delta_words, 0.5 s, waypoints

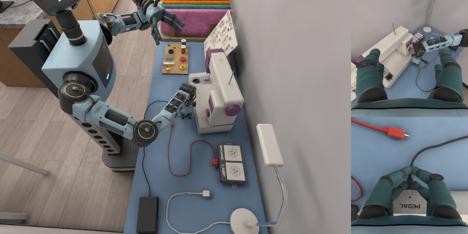R 41 827 535, -2 100 0, -14 0 99, 0, tips 19 -2 130, 19 7 131, -19 12 131, -19 -10 131. L -34 419 708, 59 50 -63, -74 2 -68, 112, tips 19 66 131, 19 -66 131, -19 -66 131, -19 66 131. Base. Camera 867, -2 84 54, 100 2 0

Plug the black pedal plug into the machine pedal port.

R right 11 away 2 tipaway 0t500534471i500453451m500453454r500547454 L right 0 tipaway 0 B500500500
